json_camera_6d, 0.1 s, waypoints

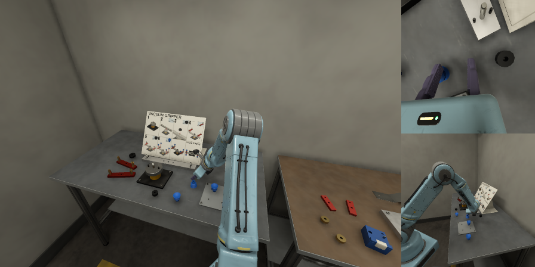R -13 217 878, -48 56 68, 52 -44 73, 50. Base. Camera 663, 0 -87 -50
{"arm": {"position": [-0.013, 0.217, 0.878], "rotation": [-0.709, -0.701, 0.079, 0.518, -0.441, 0.733], "gripper": 0.050}, "base": [0.000, 0.000, 0.000]}

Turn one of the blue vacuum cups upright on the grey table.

{"arm": {"position": [-0.013, 0.198, 0.862], "rotation": [-0.779, -0.611, 0.139, 0.497, -0.468, 0.731], "gripper": 0.050}, "base": [0.000, 0.000, 0.000]}
